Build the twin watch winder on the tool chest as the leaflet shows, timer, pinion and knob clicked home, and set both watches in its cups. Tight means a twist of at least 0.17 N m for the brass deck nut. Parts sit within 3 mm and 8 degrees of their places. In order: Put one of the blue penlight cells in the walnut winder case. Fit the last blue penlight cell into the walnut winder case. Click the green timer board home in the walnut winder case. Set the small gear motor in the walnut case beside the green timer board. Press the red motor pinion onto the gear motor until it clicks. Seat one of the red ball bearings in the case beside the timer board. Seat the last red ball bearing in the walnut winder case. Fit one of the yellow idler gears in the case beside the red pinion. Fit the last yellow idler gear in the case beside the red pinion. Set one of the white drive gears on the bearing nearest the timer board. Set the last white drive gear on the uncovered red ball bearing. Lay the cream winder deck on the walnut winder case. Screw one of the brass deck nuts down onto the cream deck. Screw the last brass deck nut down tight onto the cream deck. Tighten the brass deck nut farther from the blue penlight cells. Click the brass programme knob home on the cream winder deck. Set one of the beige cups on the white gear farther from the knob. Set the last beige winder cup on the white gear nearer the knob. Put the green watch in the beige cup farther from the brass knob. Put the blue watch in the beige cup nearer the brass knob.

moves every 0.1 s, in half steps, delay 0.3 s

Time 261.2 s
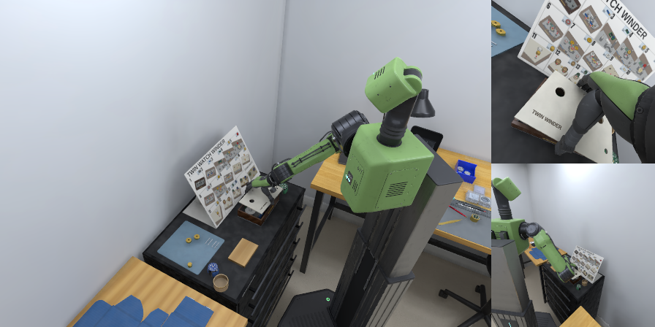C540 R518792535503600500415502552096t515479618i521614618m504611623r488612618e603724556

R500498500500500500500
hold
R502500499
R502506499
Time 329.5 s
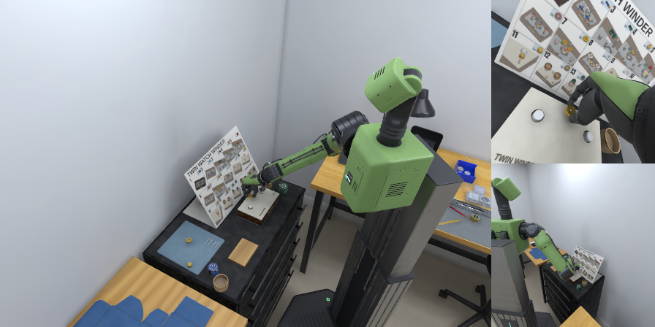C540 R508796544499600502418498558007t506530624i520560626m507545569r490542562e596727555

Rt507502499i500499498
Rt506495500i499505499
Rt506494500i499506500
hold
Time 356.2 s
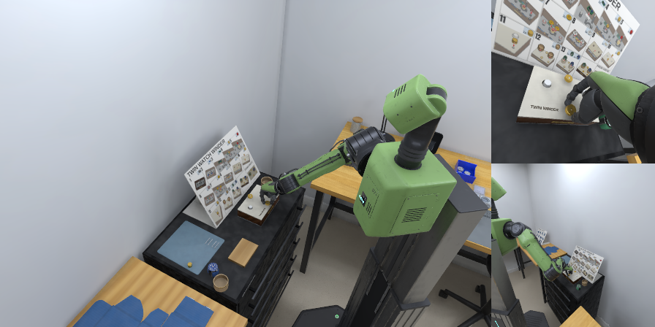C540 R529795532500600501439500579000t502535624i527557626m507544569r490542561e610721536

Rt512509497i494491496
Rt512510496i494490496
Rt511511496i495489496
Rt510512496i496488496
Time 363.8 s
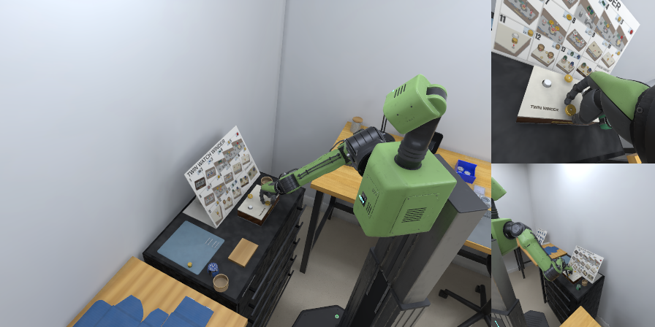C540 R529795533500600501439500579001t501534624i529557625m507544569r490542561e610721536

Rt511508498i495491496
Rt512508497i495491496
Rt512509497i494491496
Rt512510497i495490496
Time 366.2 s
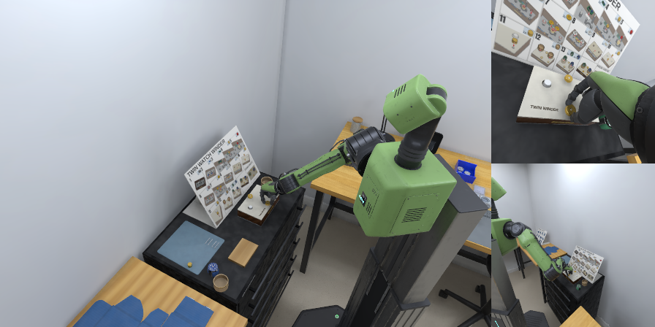C540 R529795533500600501439500579004t505533624i525559626m507544569r490542561e610721536

Rt510512496i497488496
Ri498488496
Rt502498500i497502500
Rt501495500i499505500
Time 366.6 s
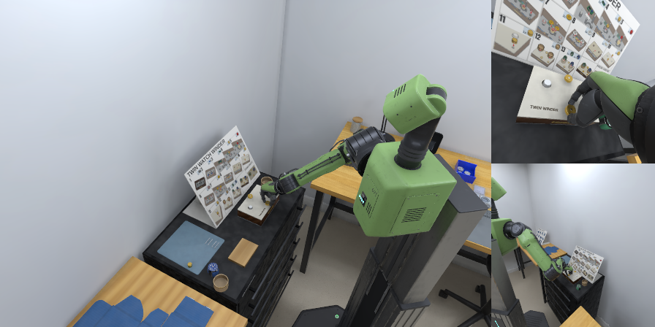C540 R529795533500600501439500579009t512529624i519562626m507544569r490542561e610721536

Rt499496500i501505500
Rt494498500i506502500
Rt488502500i511498500
Rt486506500i513494500
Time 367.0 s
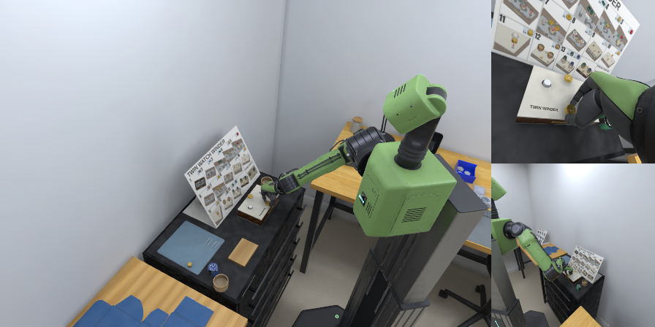C540 R529795533500600501439500579014t515526624i515565626m507544569r490542561e610721536

Rt490508500i509492500
Rt498509499i502491499
Rt506512499i496489498
Rt510513498i493487496
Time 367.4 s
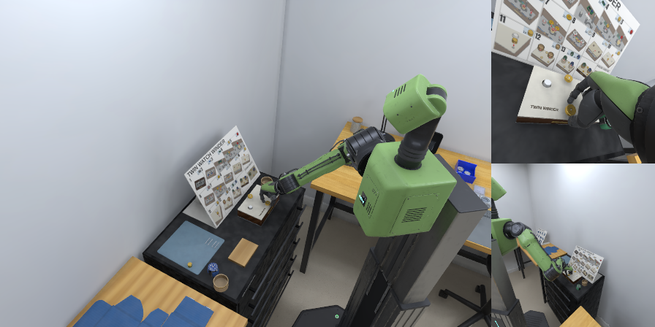C540 R529795533500600501439500579011t502528624i528563626m507544569r490542561e610721536

R500500500t511507499i495491497
Ri495492497
Rt511507499i495492497
Rt511508498i494492496
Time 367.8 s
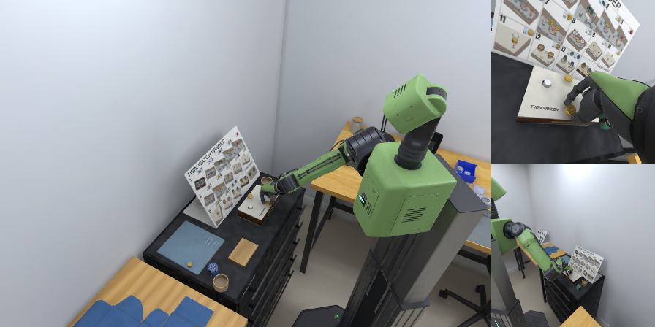C540 R529795533500600501439500579001t502535624i528557626m507544569r490542561e610721536

Rt511509497i494491496
Rt511510497i494490496
Rt511511496i495489496
Rt510512496i495489496
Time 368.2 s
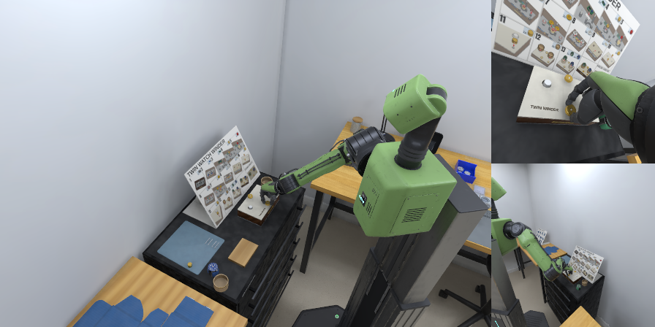C540 R529795533500600501439500579005t506532624i525559626m507544569r490542561e610721536

Rt509513496
Rt502499500i497501500
Rt500496500i499504500
Rt499495500i500505500
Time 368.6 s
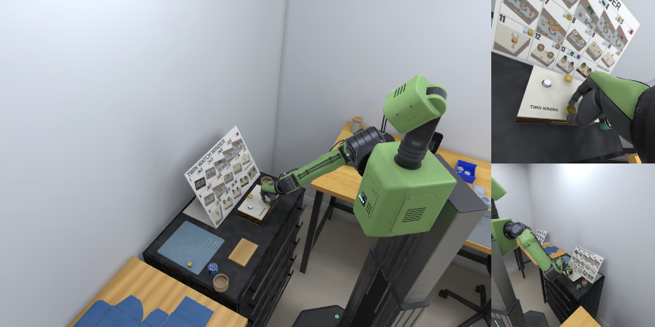C540 R529795533500600501439500579009t513529624i517562626m507544569r490542561e610721536

Rt496497500i504503500
Rt491501500i510500500
Rt486505500i513495500
Rt487508499i512493499
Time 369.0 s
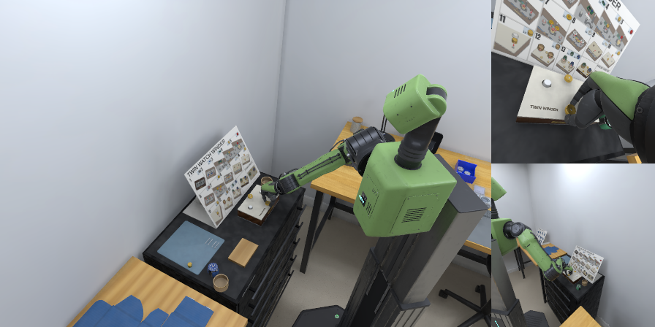C540 R529795533500600501439500579015t514525624i515566626m507544569r490542561e610721536

Rt494508499i505492499
Rt503510499i498490498
Rt509512499i493488497
Rt511508500
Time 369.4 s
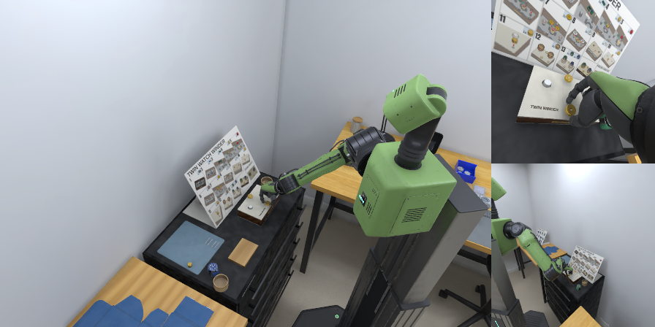C540 R529795533500600501439500579008t500530624i530561626m507544569r490542561e610721536

hold
Rt511507499i496492497
Rt511508498i495491496
Rt512508497i494491496
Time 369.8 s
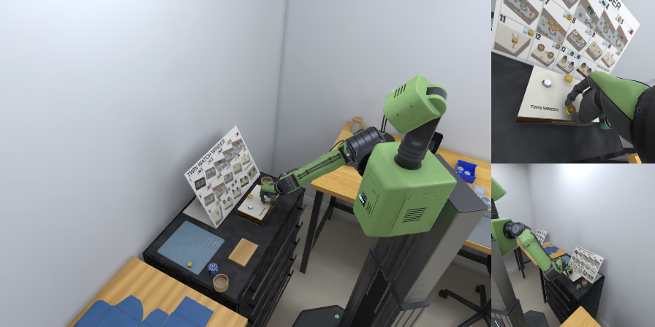C540 R529795533500600501439500579001t502534624i527557626m507544569r490542561e610721536

Rt512509497i494491496
Rt512510497i494490496
Rt511511497i495489496
Rt510512496
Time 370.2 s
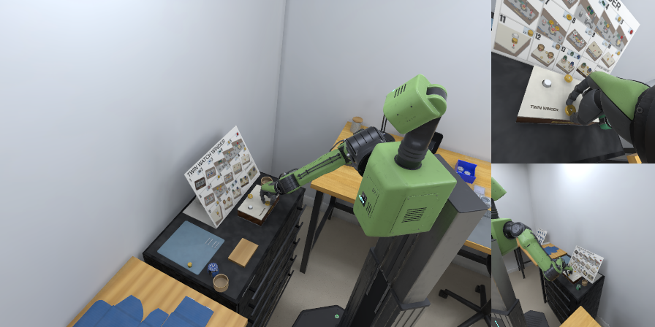C540 R529795533500600501439500579005t506532624i523560626m507544569r490542561e610721536

Rt504500500i497500500
Rt502497500i499502500
Rt500495500i499505500
Rt499496499i502503499
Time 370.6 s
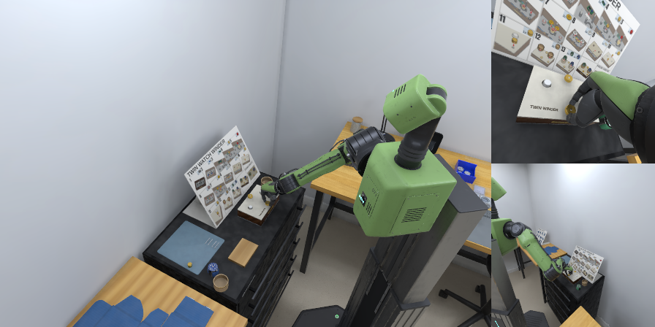C540 R529795533500600501439500579009t513529624i517562626m507544569r490542561e610721536

Rt493499500i507501500
Rt488504500i512497500
Rt486507500i513494500
Rt491508500i508493500
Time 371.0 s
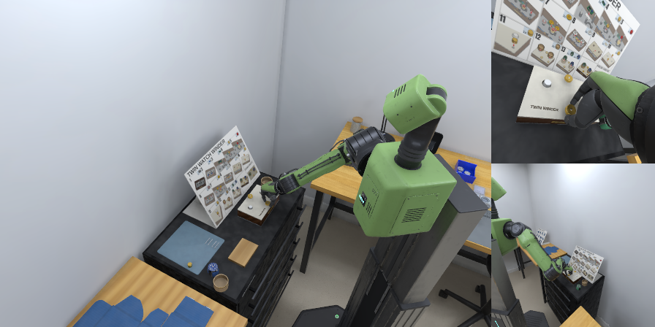C540 R529795533500600501439500579015t514525624i516566626m507544569r490542561e610721536

Rt500509499i501491499
Rt507512499i495488498
Rt510512498i493487496
Rt510507499i494491497
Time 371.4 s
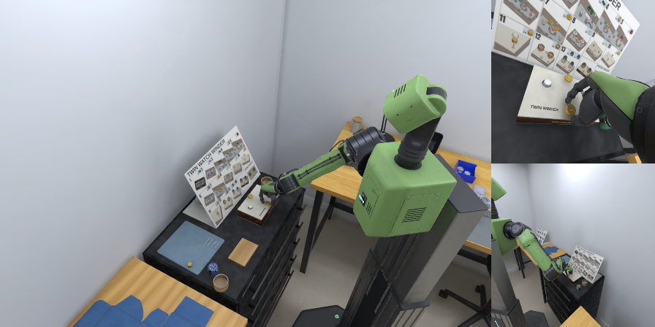C540 R529795533500600501439500579008t500530624i530562626m507544569r490542561e610721536

Rt511507499i495492497
Ri495492497
Rt511508498i494492496
Rt512509497
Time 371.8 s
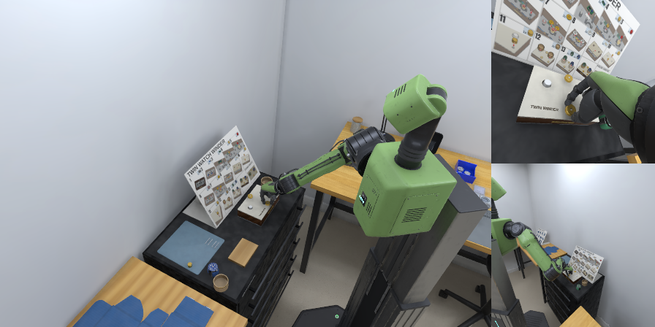C540 R529795533500600501439500579001t502535624i527557626m507544569r490542561e610721536

Ri494490496
Rt511511496i495489496
Rt510512496
Ri498488496
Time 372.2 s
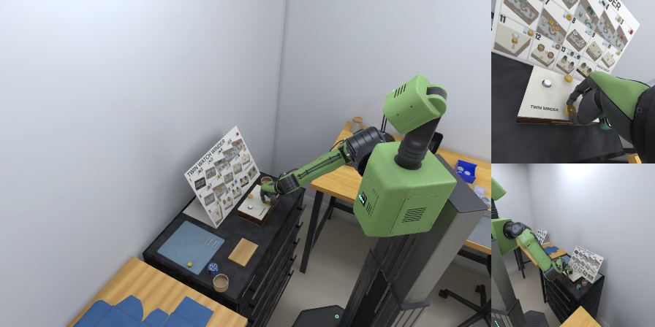C540 R529795533500600501439500579006t507531624i523560626m507544569r490542561e610721536

Rt502499500i498502500
Rt501496500i499505500
Rt499496500
Rt495498500i505502500
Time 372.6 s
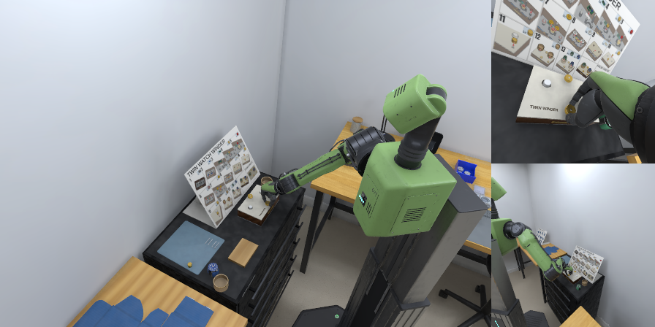C540 R529795533500600501439500579009t515529624i516562626m507544569r490542561e610721536

Rt489501500i510499500
Rt486505500i513495500
Rt488507500i511493500
Rt496509499i504492499
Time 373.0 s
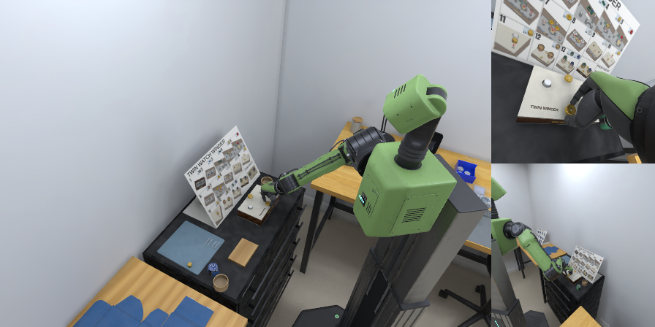C540 R529795533500600501439500579015t513525624i516567626m507544569r490542561e610721536

Rt505511499i497489498
Rt510513498i493487496
Rt511508499i494491497
hold
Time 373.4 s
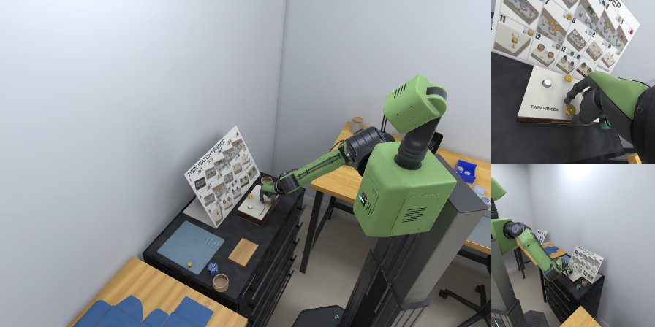C540 R529795533500600501439500579003t500533624i530559626m507544569r490542561e610721536

Rt511507499
Rt511508498i495491496
Rt511509497i494491496
Rt512509497i494491496
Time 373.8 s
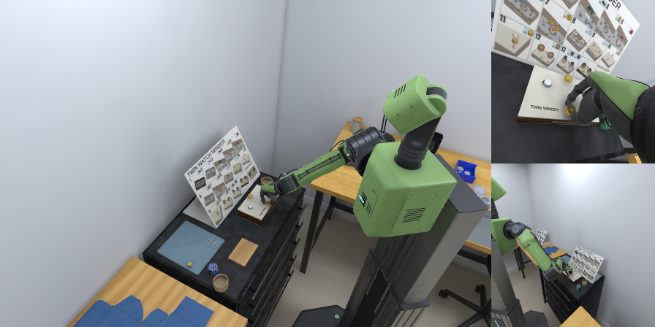C540 R529795533500600501439500579002t503534624i527558626m507544569r490542561e610721536

Rt511510497i494490496
Rt511512496
Ri497488496
Rt503499500i497501500
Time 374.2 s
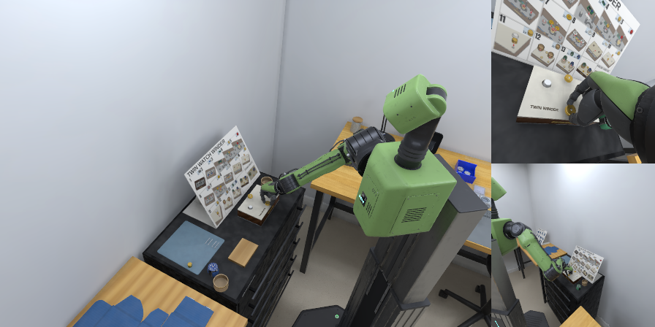C540 R529795533500600501439500579007t507531624i522561626m507544569r490542561e610721536

R499500498t501497500i498503500
Rt500495500i499505500
Rt498497500i503503500
Rt492500500i508501500
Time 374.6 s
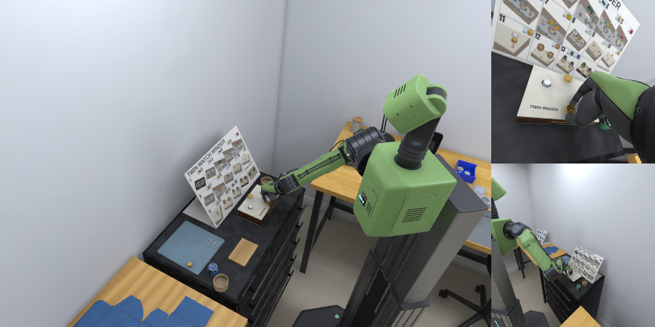C540 R529795533500600501439500579011t514528624i515563626m507544569r490542561e610721536

Rt487504500i513496500
Rt487507500i513493500
Rt492508499i507492499
Rt501510499i499490498
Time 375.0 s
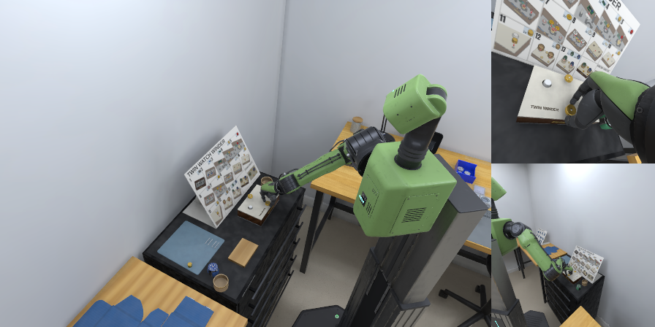C540 R529795533500600501439500579015t509525624i521566626m507544569r490542561e610721536

Rt508512499i494488497
Rt510512499i493488497
Rt511507499i495492497
Ri495492497
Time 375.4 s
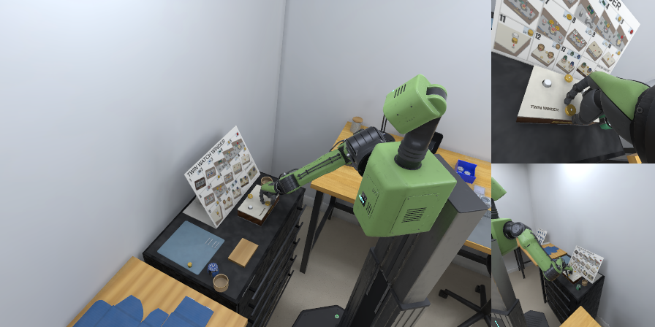C540 R529795533500600501439500579001t501534624i529557625m507544569r490542561e610721536

Rt512507498i495492496
Ri494491496
Rt512509497i494491496
Rt512510497i495490496
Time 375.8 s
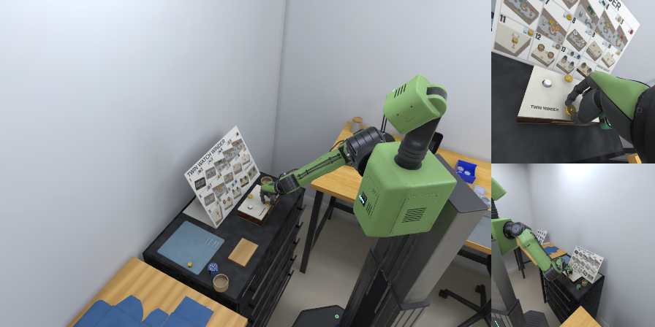C540 R529795533500600501439500579002t503534624i527557626m507544569r490542561e610721536

Rt511511496i495489496
Rt510512496
Ri498488496
Rt502498500i498502500
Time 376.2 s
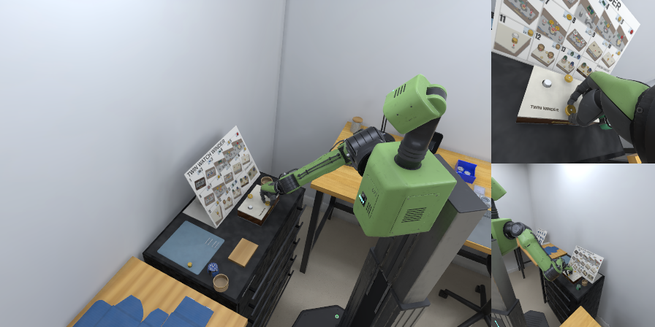C540 R528795533500600501439500579008t509530624i520562626m507544569r490542561e610721536

Rt500496500i499505500
Rt499496500i501505500
Rt494498500i506502500
Rt488502500i511498500
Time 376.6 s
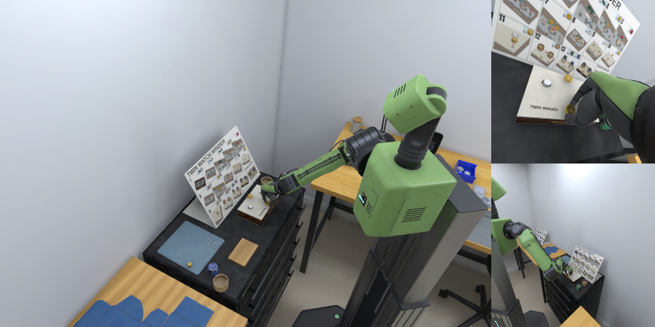C540 R529796533500600501439500579010t515528624i516563626m507544569r490542561e610721536

Rt486506500i513494500
Rt490508500i510492500
Rt498509500i503491499
Rt506511499i496489497
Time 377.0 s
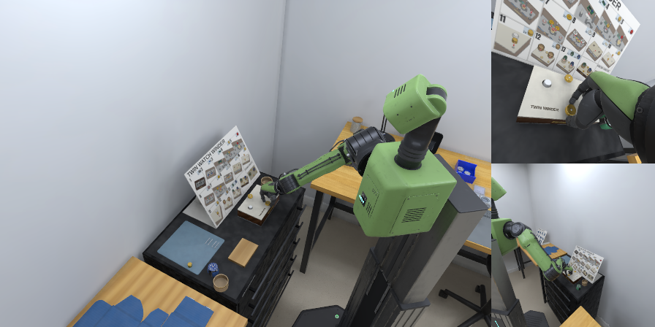C540 R529795533500600501439500579014t506526624i524566626m507544569r490542561e610721536

Rt510512498i493487496
Rt511507499i494491497
Ri494492497
Rt511507499
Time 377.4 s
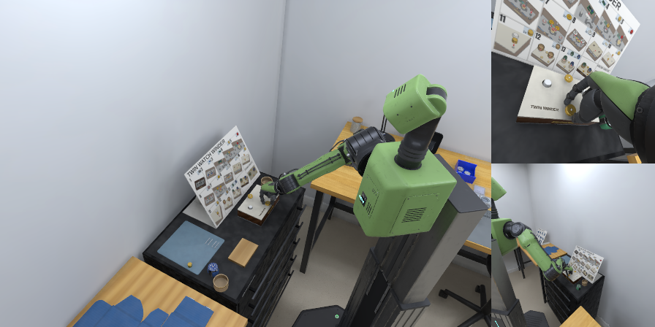C540 R529795533500600501439500579001t501534624i529556625m507544569r490542561e610721536

Rt511508498i495492496
Rt511509497i494491496
Rt512510497i494491496
Rt511511496i494490496
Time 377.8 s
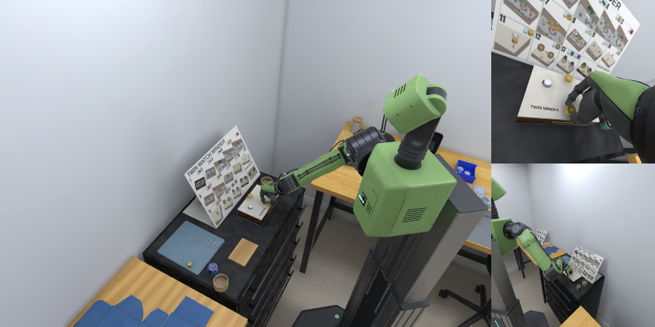C540 R528795533500600501439500579004t504532624i526558626m507544569r490542561e610721536

Rt510512496
Ri498488496
Rt503499500i498501500
Rt501496500i498504500
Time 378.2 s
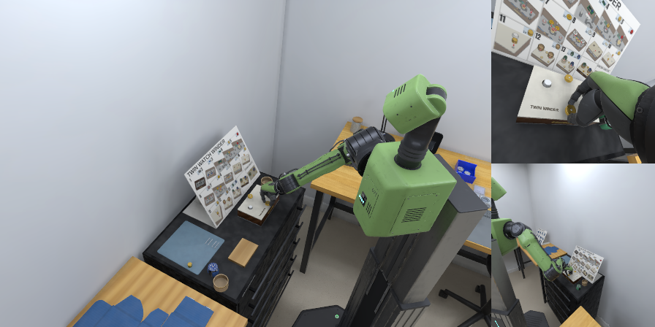C540 R528795533500600501439500579008t510529624i519562626m507544569r490542561e610721536

Rt500496500i499505500
Rt496497500i503503500
Rt491501500i510500500
Rt486505500i513495500
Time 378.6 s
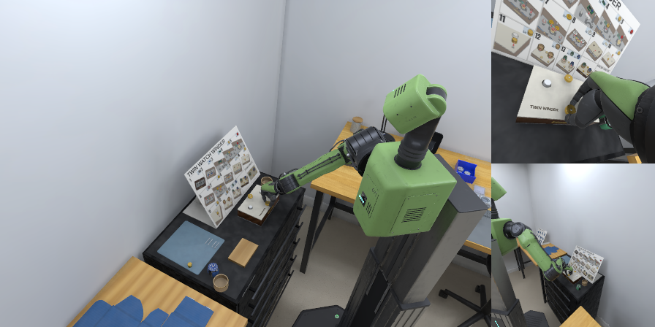C540 R529795533500600501439500579013t515526624i515565626m507544569r490542561e610721536

Rt487508500i512493500
Rt494508499i505492499
Rt503510499i498490498
Rt510512498i494488496
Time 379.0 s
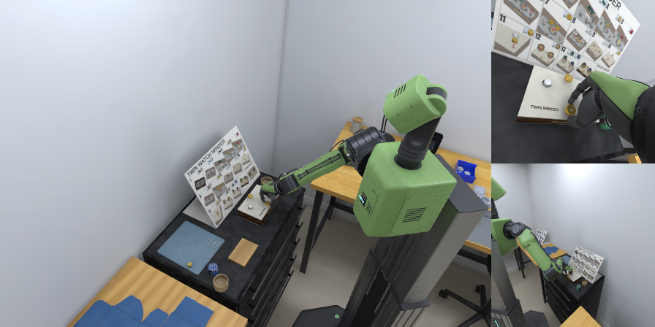C540 R529795533500600501439500579014t506526624i524565626m507544569r490542561e610721536

Rt511508499i494490497
Rt511507499
Ri495492497
Rt511508498i495492496
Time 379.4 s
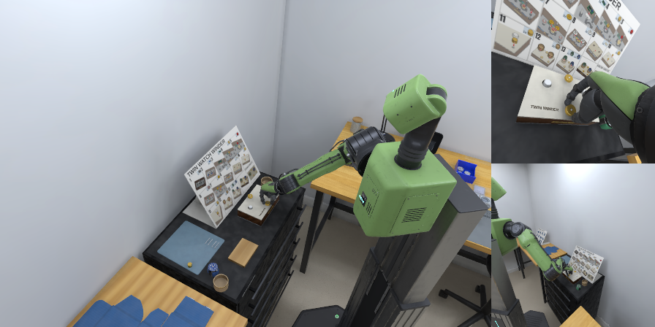C540 R529795533500600501439500579001t502535624i528557625m507544569r490542561e610721536

Rt511509497i494491496
Rt512509497i494491496
Ri494490496
Rt510512496i495489496
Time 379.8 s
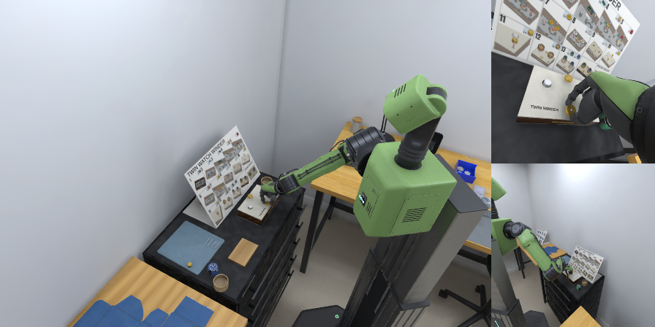C540 R529795533500600501439500579004t504532624i526558626m507544569r490542561e610721536

Rt509513496
Rt504500500i497501500
Rt502498500i499503500
Rt501495500i500505500
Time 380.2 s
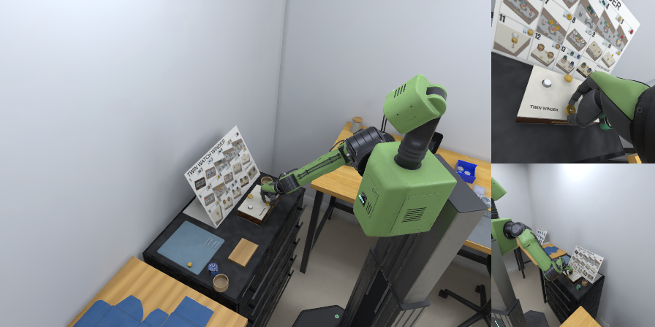C540 R529795533500600501439500579009t511529624i518562626m507544569r490542561e610721536

Rt499496500i502503500
Rt493499500i507501500
Rt487503500i511497500
Rt486507500i513494500
